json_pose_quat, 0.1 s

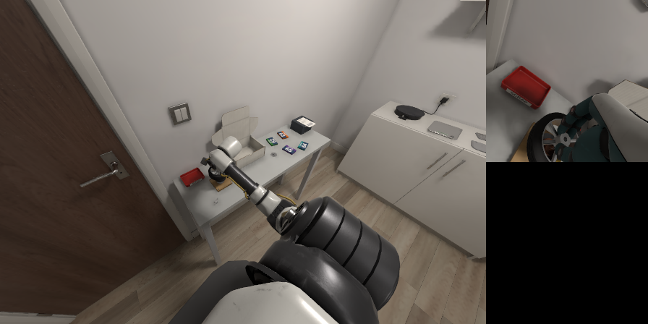R 502 -389 118, 1 0 -100, 98 -19 1, 11, tips 15 34 124, 24 59 125, 6 61 125, -10 40 60, -21 40 54. Base. Head -48 45. Camera 50 -67 708, 47 -53 -71, -75 -67 1
{"arm": {"position": [0.502, -0.389, 0.118], "rotation": [0.001, 0.772, 0.635, 0.003], "gripper": 0.011, "thumb": [0.015, 0.034, 0.124], "index": [0.024, 0.059, 0.125], "middle": [0.006, 0.061, 0.125], "ring": [-0.010, 0.040, 0.060], "little": [-0.021, 0.040, 0.054]}, "base": [0.000, 0.000, 0.000], "head": [-0.843, 0.777]}

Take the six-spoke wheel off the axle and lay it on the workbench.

{"arm": {"position": [0.509, -0.359, 0.134], "rotation": [0.005, 0.770, 0.638, -0.001], "gripper": 0.000, "thumb": [0.017, 0.053, 0.117], "index": [0.022, 0.050, 0.122], "middle": [0.006, 0.051, 0.121], "ring": [-0.010, 0.041, 0.057], "little": [-0.021, 0.041, 0.053]}}
